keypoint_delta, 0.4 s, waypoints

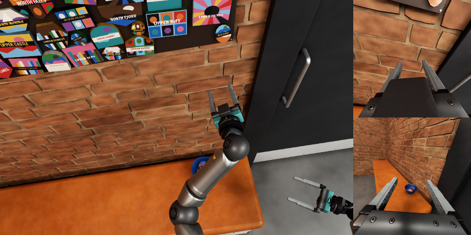R 352 1168 277, -90 7 43, 43 -3 90, 80. L 61 760 499, -10 26 96, 94 -29 18, 56. Camera 2045, -9 88 47, 99 11 0

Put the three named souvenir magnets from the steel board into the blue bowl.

R500500500 L516376539498450503493435511
